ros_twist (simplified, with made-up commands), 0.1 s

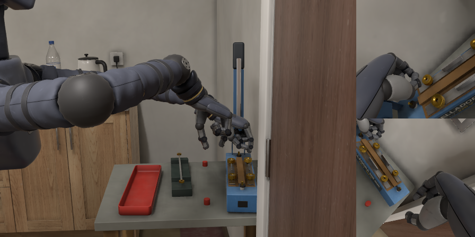R 596 -154 203, 0 1 -100, 98 20 0, 15, tips 15 26 124, 15 68 125, 7 43 74, -10 41 66, -21 39 60. L 736 76 100, 20 -5 -98, -92 32 -21, 0, tips 25 -64 109, 15 -70 125, 6 -43 74, -10 -40 65, -21 -40 59. Base. Camera 374 -1163 525, 13 96 -24, 99 -14 -2

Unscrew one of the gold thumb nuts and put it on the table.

right_twist: {linear: {x: 0.000, y: 0.000, z: 0.000}, angular: {x: 0.00, y: 0.00, z: 0.00}}
right_gripper: {position: 0.015}
right_thumb: {thumb_x: 0.000, thumb_y: 0.000, thumb_z: 0.000}
right_index: {index_x: 0.000, index_y: 0.000, index_z: 0.000}
right_middle: {middle_x: 0.000, middle_y: 0.000, middle_z: 0.000}
right_ring: {ring_x: 0.000, ring_y: 0.000, ring_z: 0.000}
right_little: {little_x: 0.000, little_y: 0.000, little_z: 0.000}
left_twist: {linear: {x: 0.038, y: -0.048, z: 0.008}, angular: {x: 0.22, y: 0.53, z: -0.57}}
left_gripper: {position: 0.012}
left_thumb: {thumb_x: -0.013, thumb_y: 0.014, thumb_z: -0.005}
left_index: {index_x: 0.000, index_y: 0.000, index_z: 0.000}
left_middle: {middle_x: 0.000, middle_y: 0.000, middle_z: 0.000}
left_ring: {ring_x: 0.000, ring_y: 0.000, ring_z: 0.000}
left_little: {little_x: 0.000, little_y: 0.000, little_z: 0.000}
cmd_vel: {linear: {x: 0.000, y: 0.000}, angular: {z: 0.00}}
